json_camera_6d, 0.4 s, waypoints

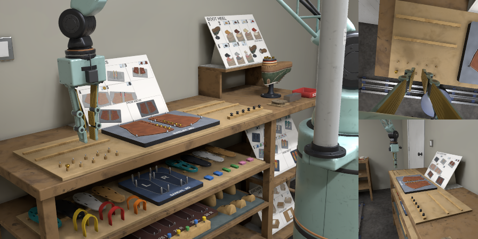R -285 44 1315, 3 96 27, 72 -21 66, 25. Camera 477, -2 -97 -26
{"arm": {"position": [-0.285, 0.044, 1.315], "rotation": [-0.696, -0.172, 0.698, 0.718, -0.210, 0.664], "gripper": 0.025}}

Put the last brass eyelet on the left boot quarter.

{"arm": {"position": [-0.330, 0.084, 1.248], "rotation": [-0.689, -0.172, 0.704, 0.724, -0.198, 0.661], "gripper": 0.025}}
